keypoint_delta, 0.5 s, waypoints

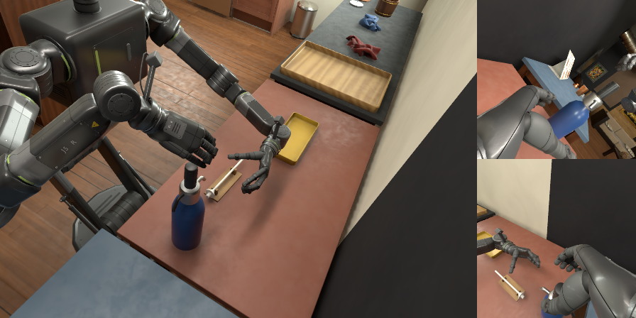R -25 523 524, 14 88 45, 96 0 -29, 67, tips 15 6 125, 21 88 125, 4 88 125, -12 89 122, -27 91 109. L 113 731 639, -92 9 -38, -38 0 92, 96, tips 15 12 123, 21 -106 124, 4 -106 125, -13 -107 122, -28 -104 102. Base. Camera 918, 11 72 68, 99 -15 0

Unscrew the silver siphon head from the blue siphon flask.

R500498504495501501504501499t500500500i500500500r500500500l500500500 L500499503500500500500500500 B515478490
